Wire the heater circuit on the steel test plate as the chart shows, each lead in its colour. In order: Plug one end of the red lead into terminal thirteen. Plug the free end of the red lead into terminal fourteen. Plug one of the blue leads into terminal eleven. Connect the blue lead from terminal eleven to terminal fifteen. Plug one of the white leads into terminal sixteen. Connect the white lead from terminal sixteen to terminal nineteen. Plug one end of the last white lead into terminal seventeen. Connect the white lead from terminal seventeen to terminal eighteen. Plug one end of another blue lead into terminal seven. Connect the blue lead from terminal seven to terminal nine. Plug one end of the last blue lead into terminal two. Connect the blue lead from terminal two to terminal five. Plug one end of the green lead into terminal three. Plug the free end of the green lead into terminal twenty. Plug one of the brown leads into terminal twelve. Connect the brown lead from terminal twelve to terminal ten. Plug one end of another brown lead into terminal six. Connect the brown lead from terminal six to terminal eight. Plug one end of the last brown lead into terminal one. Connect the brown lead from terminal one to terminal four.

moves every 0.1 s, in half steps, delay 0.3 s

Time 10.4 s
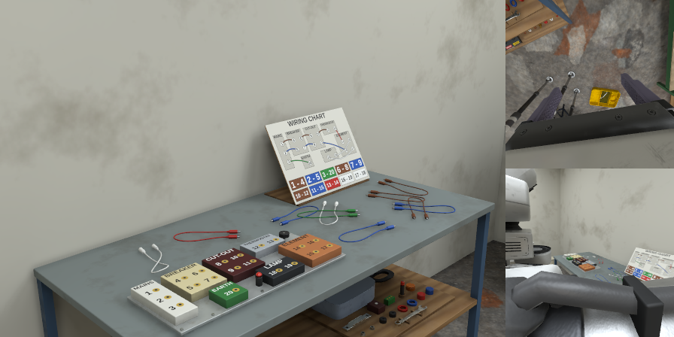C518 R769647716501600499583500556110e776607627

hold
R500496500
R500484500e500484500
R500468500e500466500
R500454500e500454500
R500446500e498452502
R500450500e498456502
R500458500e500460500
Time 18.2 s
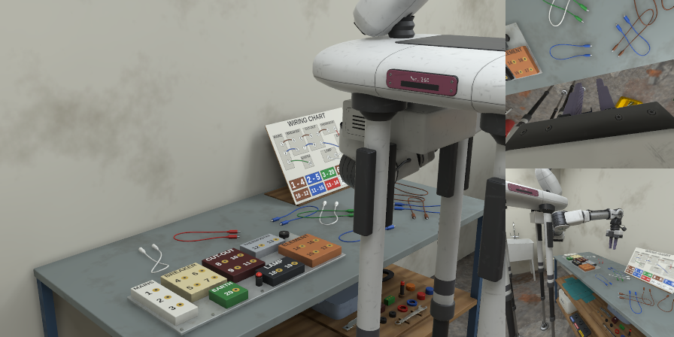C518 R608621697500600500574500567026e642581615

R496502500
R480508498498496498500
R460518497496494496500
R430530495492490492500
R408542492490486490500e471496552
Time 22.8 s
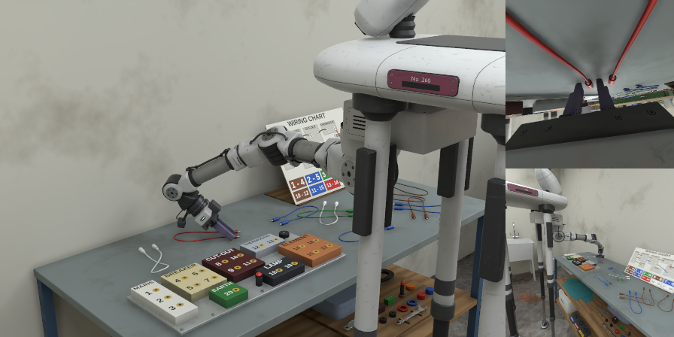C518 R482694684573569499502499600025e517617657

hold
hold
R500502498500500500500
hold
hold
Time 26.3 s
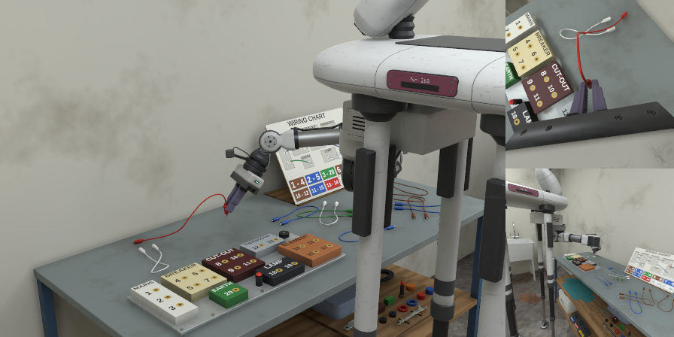C518 R486667662443579477461499592010e612616657

R584544495496496506500
R552542497498498504500
R526532496
R510516498
hold
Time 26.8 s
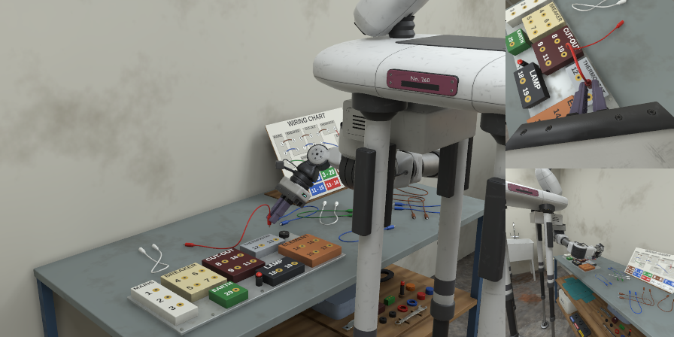C518 R513677661437572472459500591010e632629638

hold
hold
R500502500
R498508498496498498500
R496516494494498496500
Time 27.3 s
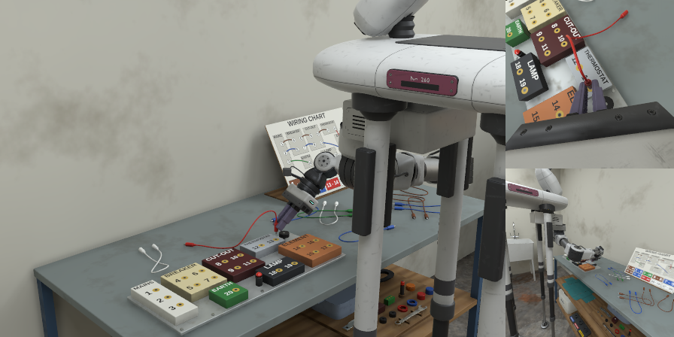C518 R515680661437572472459500591010e633630636

R496518496
R498516498
R500516500
R500520500e498502502
R500528500500502498500
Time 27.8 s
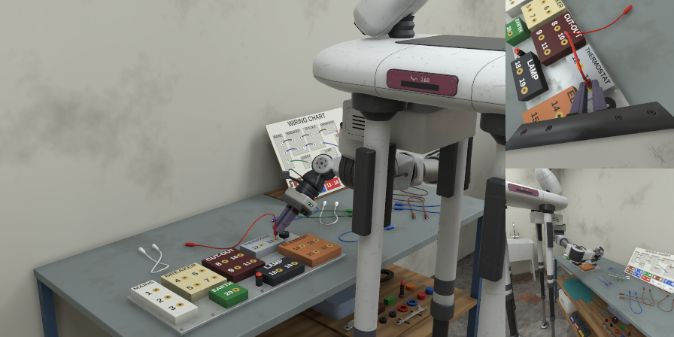C518 R515683660439573469458503591010e631631638

R498536500502500494500
R496526500502500496500
hold
R496518500
R498512500500500496500
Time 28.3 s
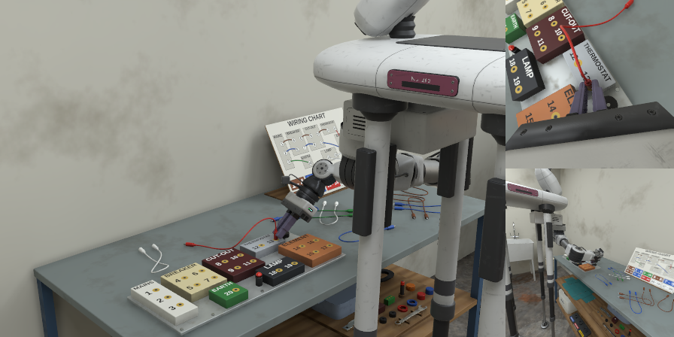C518 R515686660438572469458503591010e631632638

R498506500500500498500
R498500500
R498498500
hold
hold
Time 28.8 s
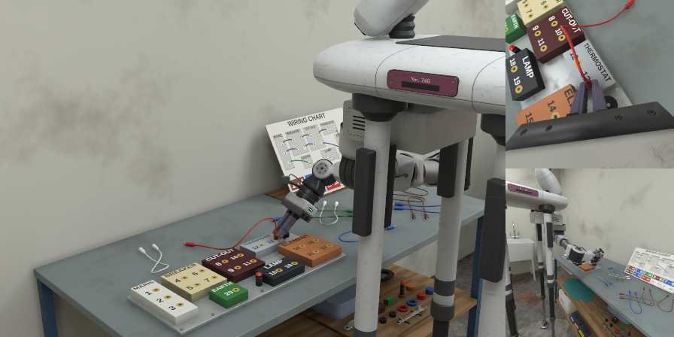C518 R515686660438572469458503591010e631632637

R498498500500500502516
R498500500
hold
hold
hold
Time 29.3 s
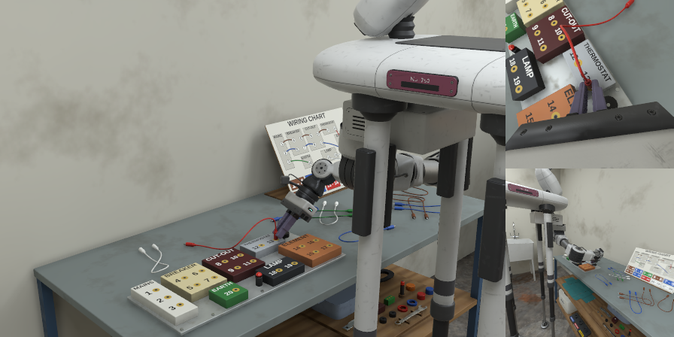C518 R515686660439573469458503591010e631632637

hold
hold
hold
R514484506
R530464515502500500500
R542444525504494496500e514460494
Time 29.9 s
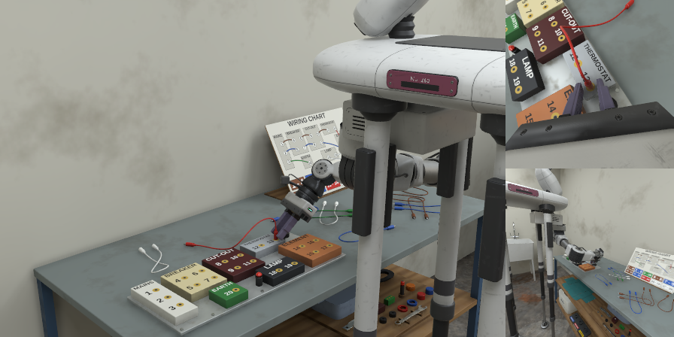C518 R515686660438572469458503591026e631632637

R540436527506482490500e504446512
R510448524512466482500e465438553
R476468518518454476500e431438583
R454482513522448474500e410438590
R452488511524446474500e403444582
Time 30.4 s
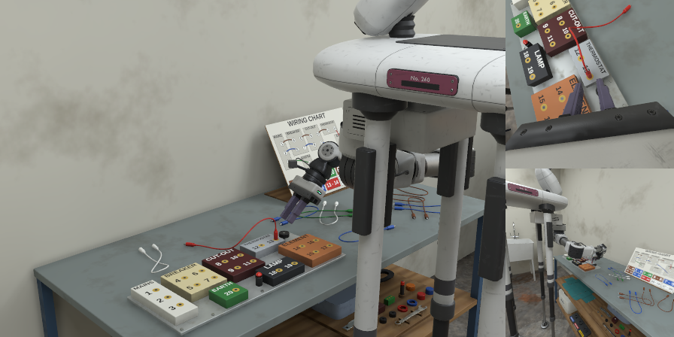C518 R522673666447578466447501585026e631622640

R450492511526446478500e401450570
R450498511528446480500e401456558
R450504511532446483500e407458546
R452508509534448487500e411468536
R452512509534448491500e424470527
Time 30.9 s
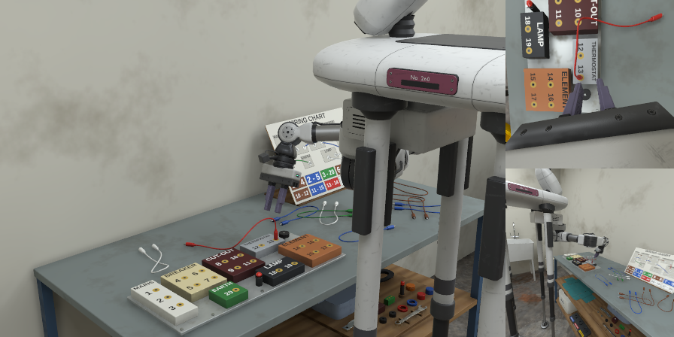C518 R509670669482593469413500550026e606608660

R452516509534448493500e430476521
R450520509536446497500e440482515
R450520511536446501500e450484511
R450522509536446505500
R450520509536448507500
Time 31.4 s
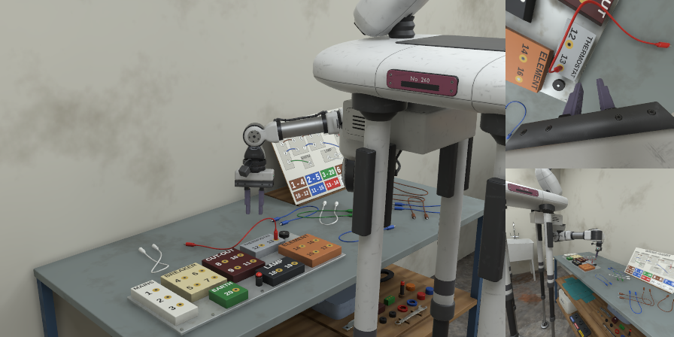C518 R497673672500600496400500503026e586601667

R452518509536448511500
R452514509534446515500
R452512509532446517500e502502500
R452508509530448521500
R452504509528448522500
